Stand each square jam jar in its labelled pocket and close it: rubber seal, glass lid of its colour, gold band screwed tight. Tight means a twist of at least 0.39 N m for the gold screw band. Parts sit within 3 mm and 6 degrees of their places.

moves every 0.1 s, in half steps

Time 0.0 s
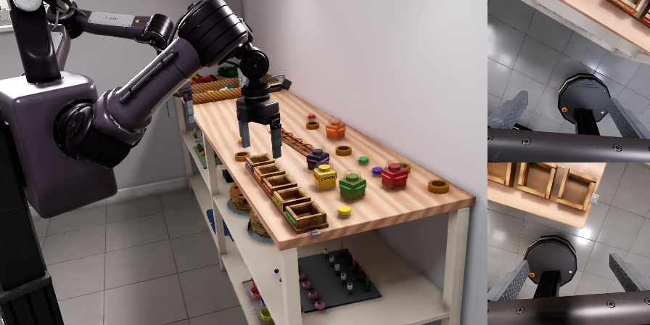C521 R500597525500600500561500421110e483515453 L440595609500600500561500421110e365511610

R499498499 L499498499
R499494499 L499494499
R499484499e500484506 L496484499e506486500
R496468499e503468506 L496468499e504470501
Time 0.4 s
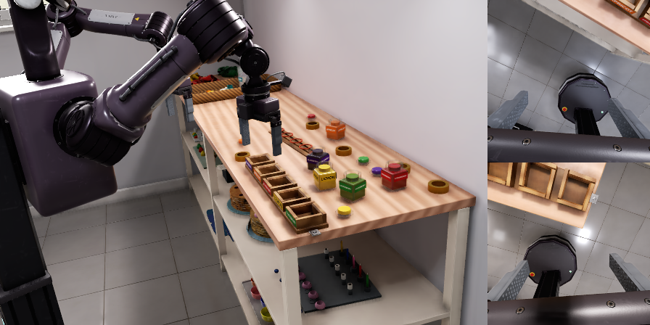C521 R500594525500600500561500421110e483514453 L440592609500600500561500421110e365509610

R496456499e503458506 L497456497e506458500
R497448497e500454506 L497448497e506454497
R499446499e499454507 L499446499e506454497
R499454499e501458507 L499454499e507458499
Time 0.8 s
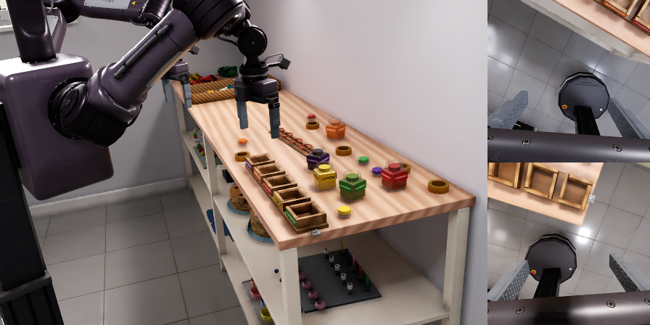C521 R500583525500600500561500421110e482504453 L440581609500600500561500420110e365499610

R499458499e501458507 L499458499e507460499
R499460499e501460507 L497462500e506462500
R497460500e501460507 L497460500e506462500
R496460499e503462506 L497460500e506462500
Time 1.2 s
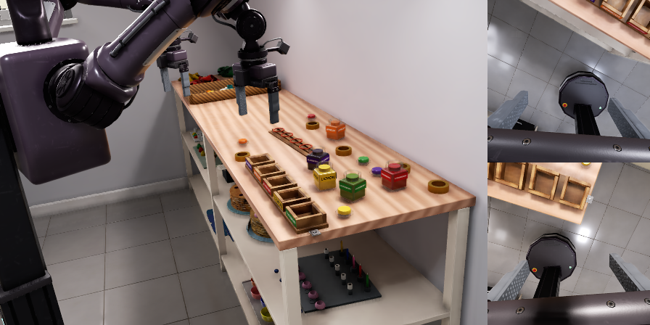C521 R500574525500600500561500421110e482495453 L440572609500600500561500420110e365490610

R497460497e503460506 L499458499e506460500
R499466499e504462507 L497466497e507462501
R499478499e504472507 L497480497e509472503
hold
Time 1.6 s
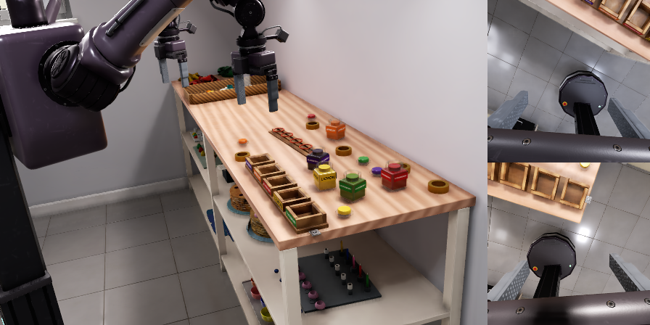C521 R500568525500600500561500421110e483487453 L440566609500600500561500421110e365482610

hold
hold
L499496499
hold
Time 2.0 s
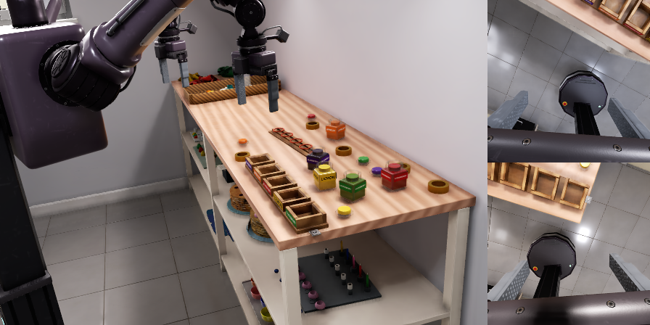C521 R500568525500600500561500421110e483487453 L440566609500600500561500421110e365482610

B500501499
B501505494
B503511486
B505518477
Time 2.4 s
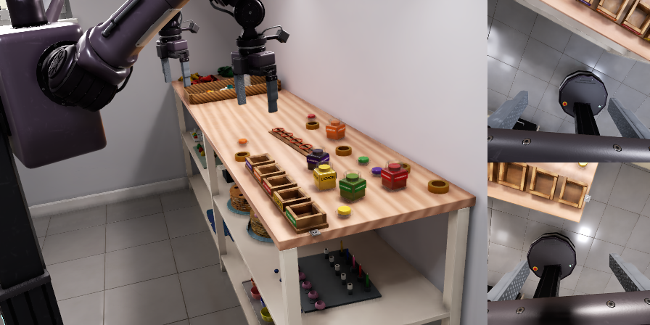C521 R500568524500600500558500419110e481487453 L442566609500600500558500419110e367482613

B507525469
R494498506 L494500506 B509531462
B511536455
B512541449
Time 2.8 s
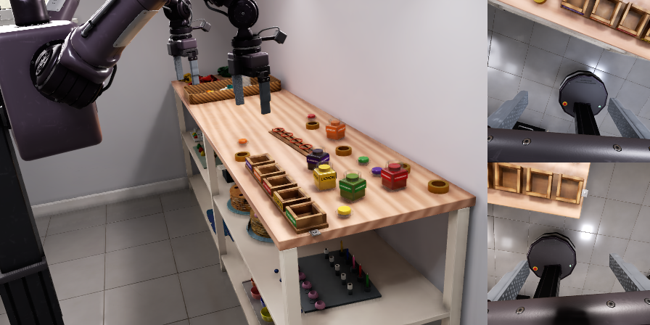C521 R497568523500600500548500412110e471487454 L450566615500600500548500412110e375482626

B514546442
B516550436
B517554432
B518557428
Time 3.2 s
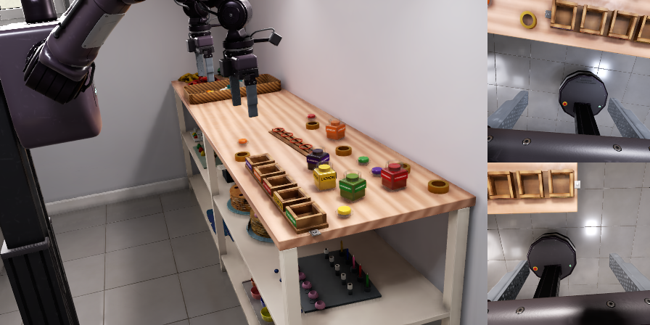C521 R492568521500600500529500404110e453487458 L465566620500600500529500404110e393482645

B519559425
B520561422
B520561422
B521562421
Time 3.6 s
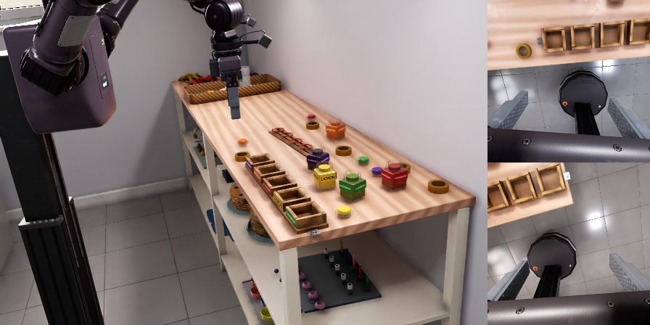C521 R486568520500600500506500400110e433487468 L483566623500600500505500400110e419482664

B521562420
B520561421
B519560424
B519558427
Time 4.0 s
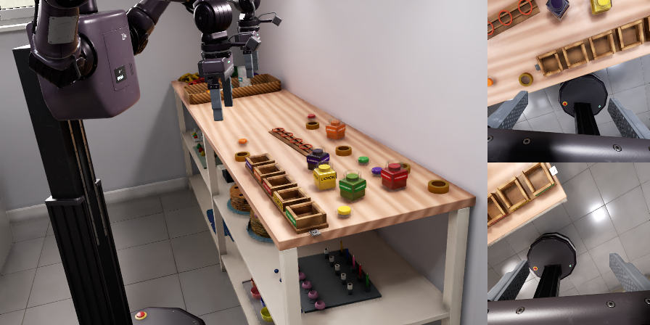C521 R480568520500600500481500402110e416487483 L502566621500600500481500402110e449482676

B518555431
B516551435
B515547440
B513542446
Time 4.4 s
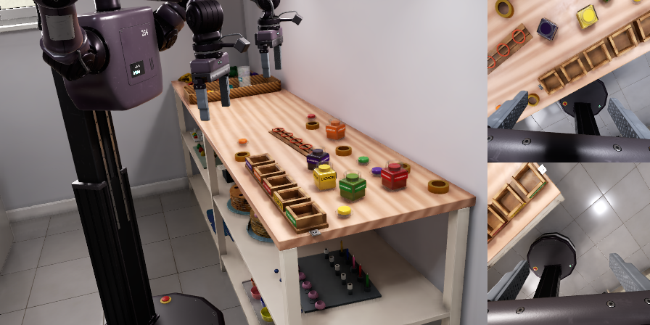C521 R475568522500600500463500407110e405487497 L516566616500600500463500407110e477482680

B511537453
B509532459
B507527467
B505520475
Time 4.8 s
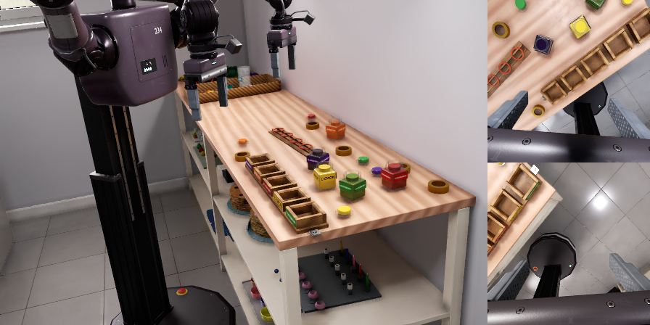C521 R472568523500600500452500412110e399487508 L524566612500600500452500412110e494482680

B504514483
B502507491
hold
hold
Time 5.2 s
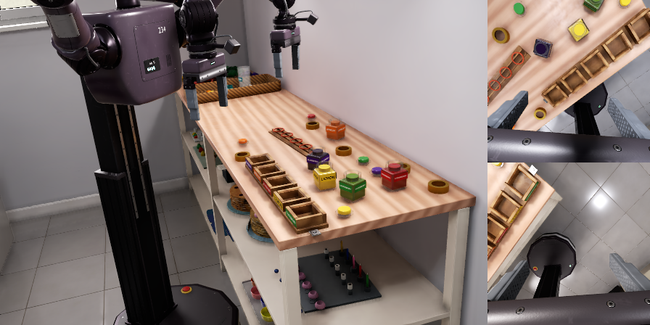C521 R472568523500600500450500413110e398487511 L526566610500600500450500413110e499482680

hold
hold
hold
hold
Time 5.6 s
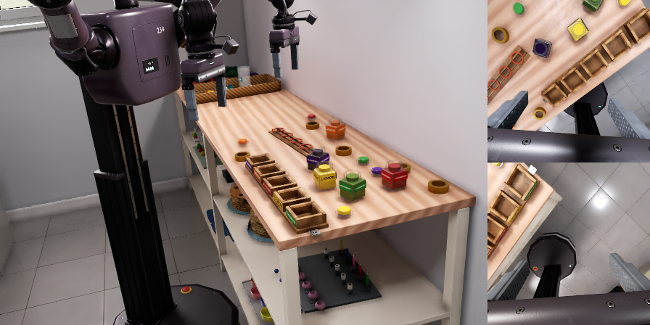C521 R471568523500600500450500413110e398487511 L526566610500600500450500413110e498482680

L513518530500502500471
L527534555499504499500
L536546572499506499500
L540550582500506500500e506526542
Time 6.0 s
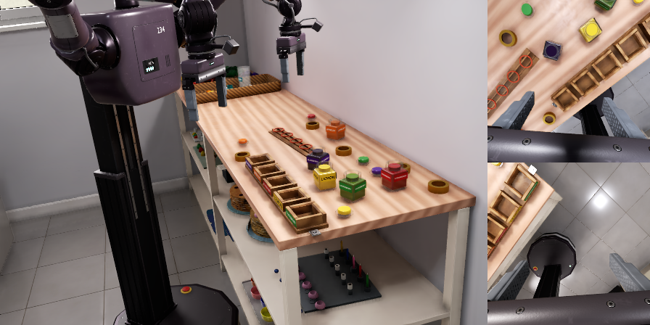C521 R471568523500600500450500413110e398487511 L532574622500600500447500415086e500487688

L542552583500506500500e509536545
L543552582500508500500e512548548
L542554580501506499500e509548542
L542552580501506499500e507550541
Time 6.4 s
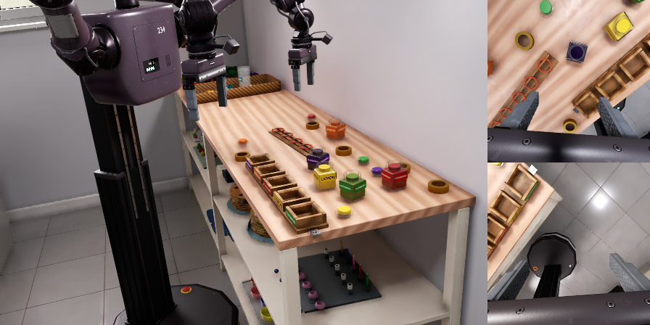C521 R472568523500600500450500413110e398487511 L542586640500600500443500418081e501496699

L542550580500506500500e507556541
L542552580500506500500e505558538
L542552580501506499500e503556531
L540552579501508499500e500548525
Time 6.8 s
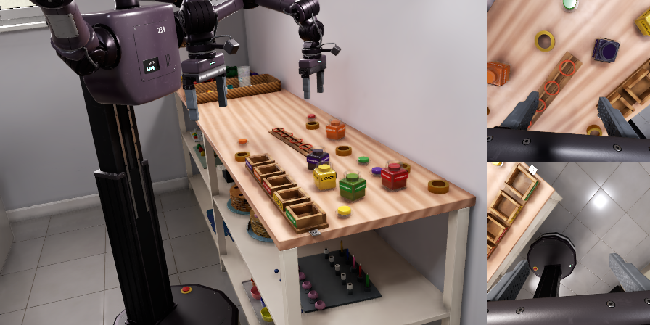C521 R472568523500600500450500413110e398487511 L552598658500600500439499421081e502509708

L540550579501508499500e500544520
L540550579500506497500e500544517
L540550579500506497500e503538508
L540550579500506500500e508532497
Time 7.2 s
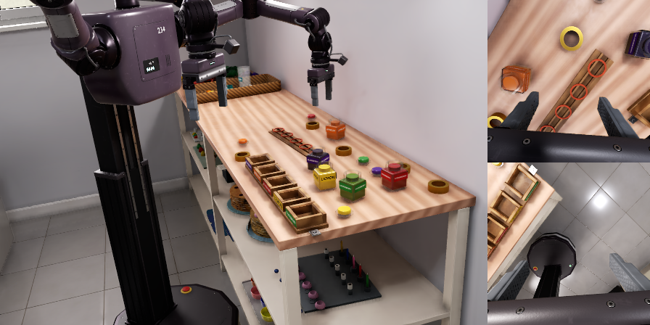C521 R472568523500600500450500413110e398487511 L562610676500600500434500425081e501518713

L542550577500506500500e513530490
L542552577501506499500e514532489
L542552577500508497500e517532483
L539552577501508499500e522532474
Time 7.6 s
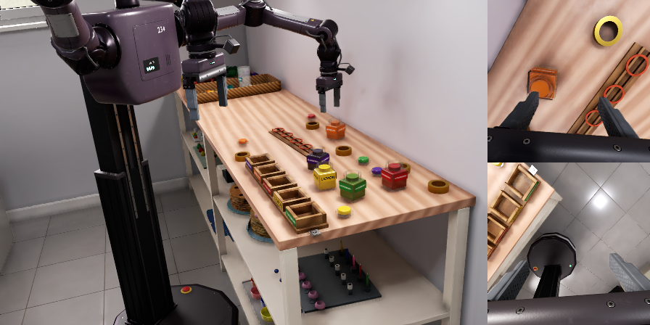C521 R472568523500600500450500413110e398486511 L571623694500600500431499428081e503525711

L535548568501506499500e527532464
L529540553500504497500e524532464
Re507500501 L516522530e515520473
hold
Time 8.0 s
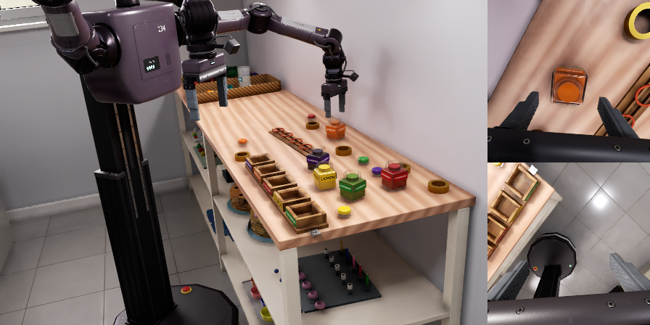C521 R472568523499600500450500413110e398486510 L577631703500600500429500430081e507531706

hold
L496494499500500500500
hold
hold
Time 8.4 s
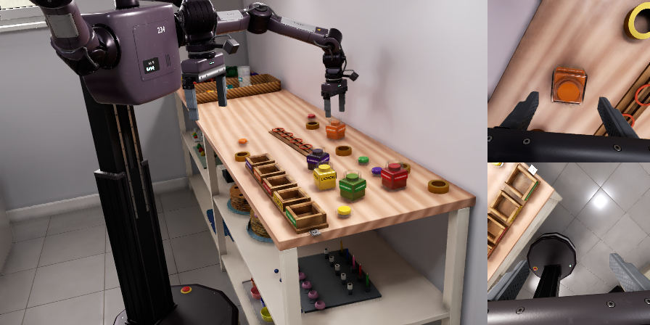C521 R472568523500600500450500413110e398487511 L577630703500600500429500430081e507531705

hold
hold
L494496497
L491494497
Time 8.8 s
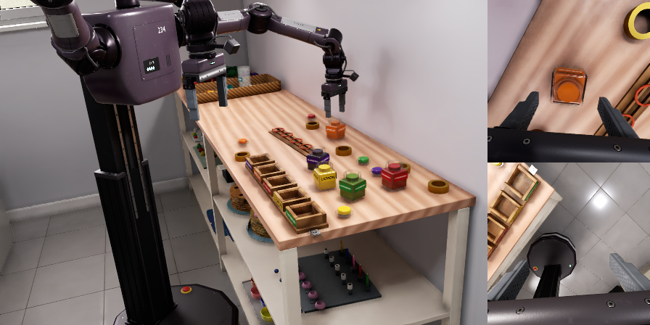C521 R472568523500600500450500413110e398487511 L577630703500600500428500430081e507531706

hold
hold
hold
L497514500500504500500
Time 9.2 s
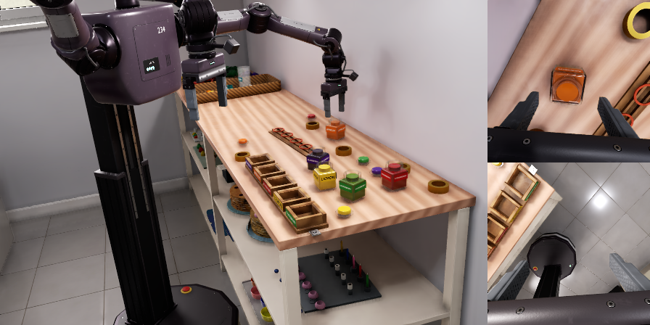C521 R472568523500600500450500413110e398487511 L577630703500600500428500430081e507531706

L497530503500506500500
L499538501500504500500
L497542500
L497544500
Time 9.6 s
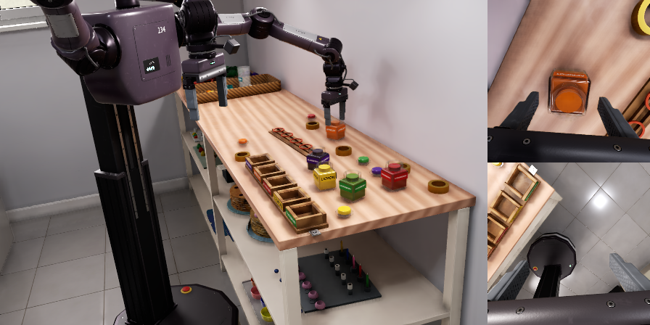C521 R472568523500600500450500413110e398487511 L577640704500600499426499432081e509535703

L497542500
L496532499
L496520499
hold
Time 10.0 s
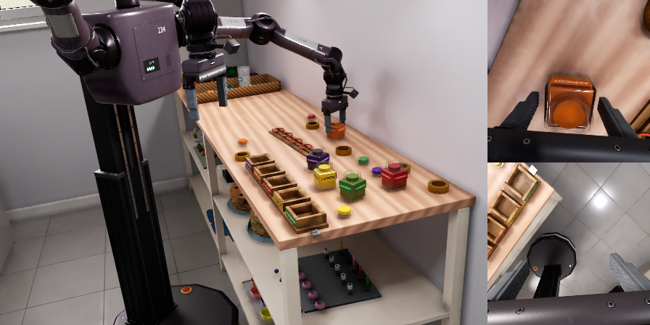C521 R472568523500600500450500413110e398487511 L577647704500600500426499432081e510540699

L496500499
L496496499501500499460
L496496499501500499460
L496496499500500500460
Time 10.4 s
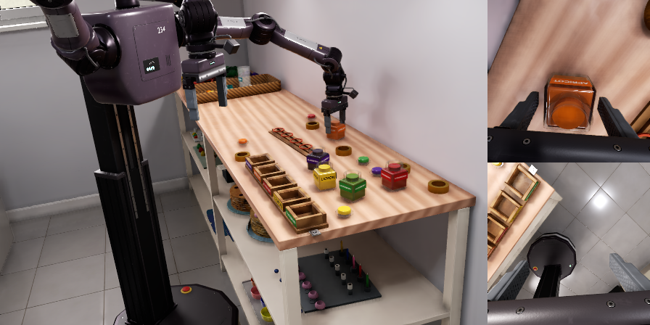C521 R472568523500600500450500413110e398487511 L577646704500600500426500432081e509540700

hold
hold
L497498500500500500460
L497496500500500500460
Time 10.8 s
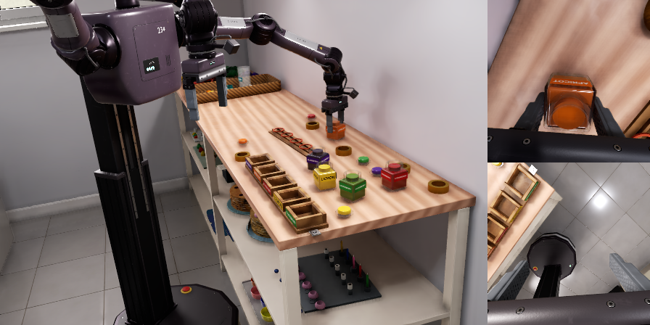C521 R472568523500600500450500413110e398487511 L577646704500600500426500432059e510540699

L496498499500500500490
L496498499500500500490
L496496499500500500490
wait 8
L494496500
hold
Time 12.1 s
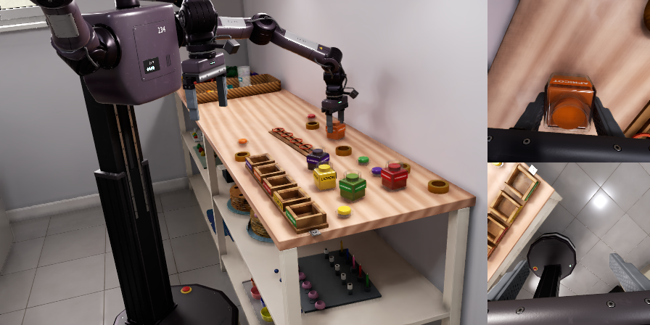C521 R472568523500600500450500413110e398487511 L577646704500600500426500432059e510540699

hold
hold
L487470487500502500500
L474450472
L454454450499506499500
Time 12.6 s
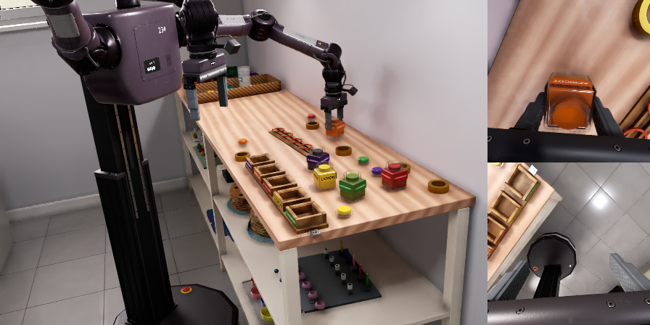C521 R472568523499600500450500413110e398487511 L575642701500600500426500433059e508536704

L436468429499512499500
L431478419500514500500
L433484417500512500500
L434488416500512500500
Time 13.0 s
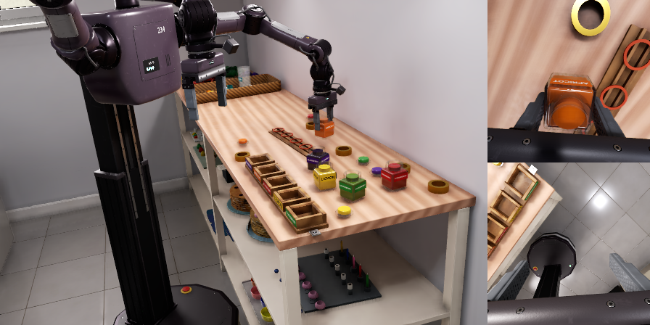C521 R471568523500600500450500413110e398487511 L561637684501600500420501440059e502532714

L433488417499512501500
L431486419499512501500
L431486419500512500500
L431486419500514500500
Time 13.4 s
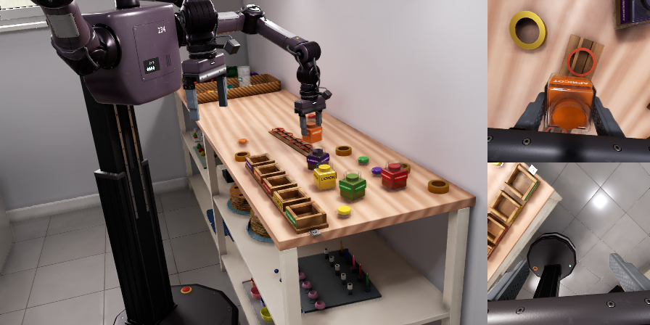C521 R472568523499600500450500413110e398487511 L547635666501600500415501448059e501532715

L431488419499514501500e522494474
L433488417499512501500
L434486419500512500500
L433486420500512500500
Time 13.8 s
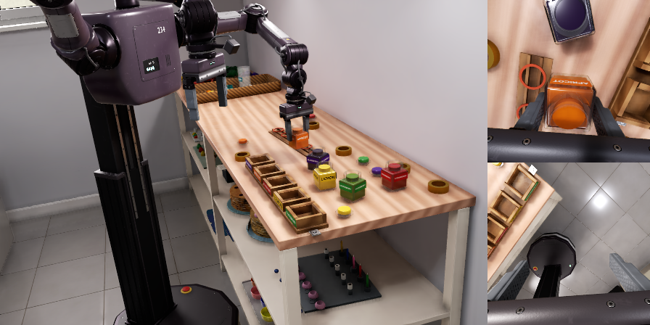C521 R472568523500600500450500413110e398487511 L533633648500600500410500456059e505532709

L433486420500512500500
L431488419500512500500e533500437
L433488417500514500500e533500429
L434488419500514500500e530502426
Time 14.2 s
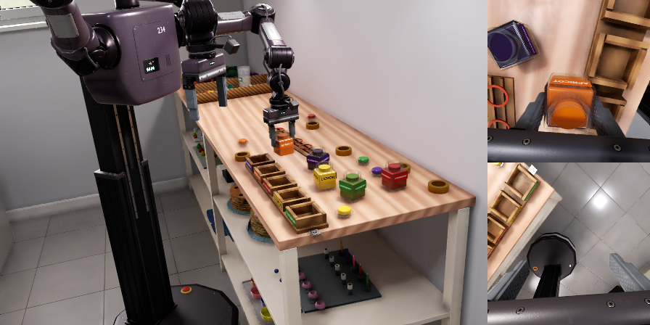C521 R472568523500600500450500413110e398487511 L518631630501600500406501465059e511532697

L434492421499512501500e526504419
L441506431499510501500e520510422
L453514445500510500500e515516433
L473510471e508508460
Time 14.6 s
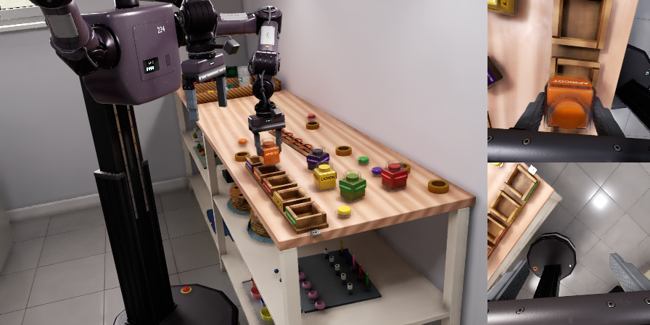C521 R472568523500600500450500413110e398487511 L506632614500600500404500473059e516534681

L491502492
L499496501
hold
L500498503
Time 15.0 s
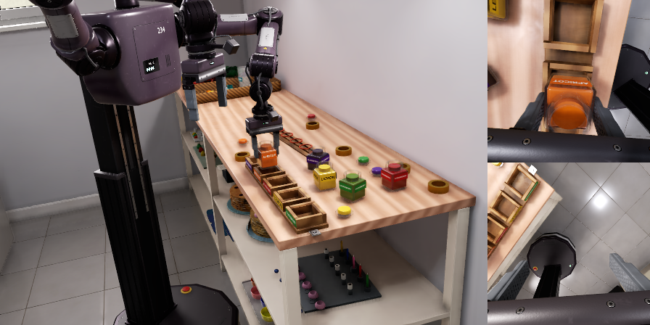C521 R472568523500600500450500413110e398487511 L505633613500600500403500474059e516534680

L501504504
L501512507
L500520506
L499528504
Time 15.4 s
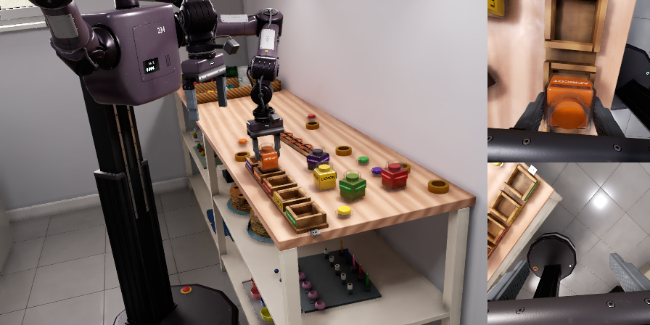C521 R472568523500600500450500413110e398487511 L505636614500600500403500474059e516536680

L497532503
L497530500
L497520500
L497510500500500500514
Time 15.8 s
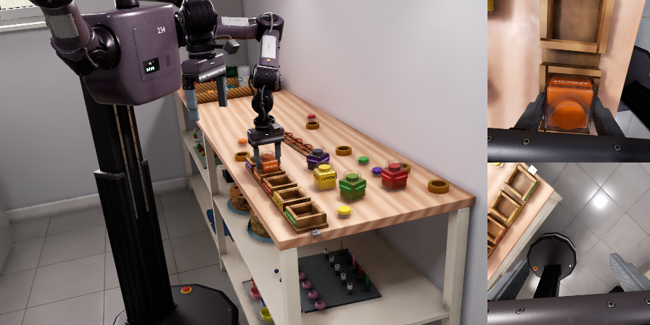C521 R472568523500600500450500413110e398487511 L505643614500600500403500474059e516539679

hold
hold
hold
hold
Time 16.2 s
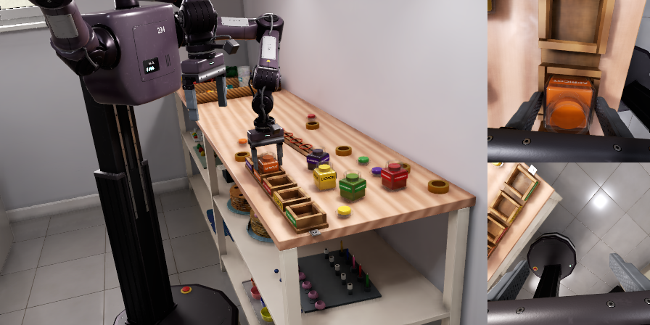C521 R471568523500600500450500413110e398487511 L505643614500600500403500474073e516539679

hold
hold
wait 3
L501500504
L501502504
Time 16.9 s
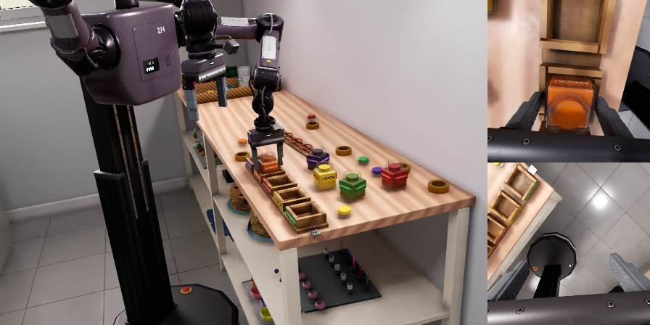C521 R471568523500600500450500413110e398487511 L506643614500600500403500474073e516539679

hold
hold
hold
L499466501
L500434500500500500508
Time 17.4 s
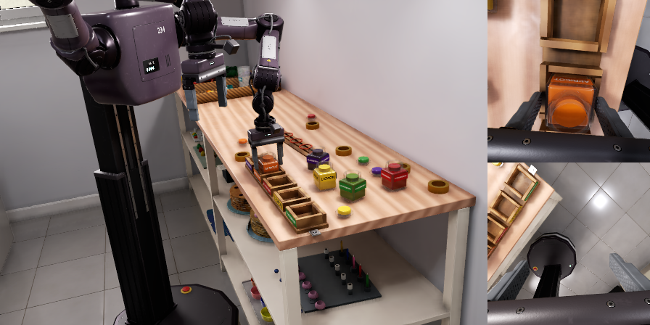C521 R472568523500600500450500413110e398487511 L506641614500600500403500474073e516538680

L513424493e503458506
L531434483500502500500
L558458467500504500500
L582482454500504500500
